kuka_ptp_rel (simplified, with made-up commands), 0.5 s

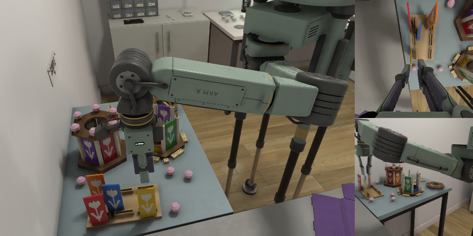R joints -54 105 79 91 74 101 -8, 746 55 168, -1 0 -100, -54 -84 0, 18. Torso joints 619. Base. Camera 958 420 617, -53 -61 -59, -76 66 -1

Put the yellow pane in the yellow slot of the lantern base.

PTP_REL {A1 -0.27, A2 -1.21, A3 1.30, A4 0.29, A5 1.43, A6 -1.43, A7 0.27}
